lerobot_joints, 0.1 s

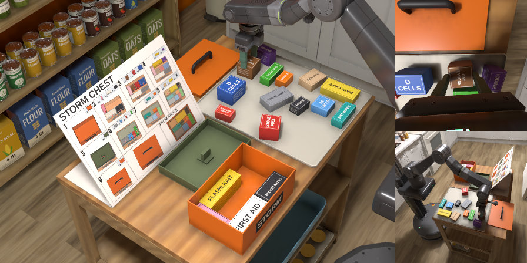R joints 7 67 44 0 69 -11, 742 -154 61, 0 0 -100, 7 -100 0, 58. Torso joints 506. Camera -40 1092 1215, 44 -54 -71, -80 -60 -4
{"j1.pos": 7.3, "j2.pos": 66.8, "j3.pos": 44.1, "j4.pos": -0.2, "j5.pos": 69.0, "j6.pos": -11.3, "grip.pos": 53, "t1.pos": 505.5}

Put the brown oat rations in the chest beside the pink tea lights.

{"j1.pos": 7.4, "j2.pos": 65.8, "j3.pos": 43.8, "j4.pos": -0.2, "j5.pos": 70.3, "j6.pos": -11.4, "grip.pos": 46, "t1.pos": 505.6}
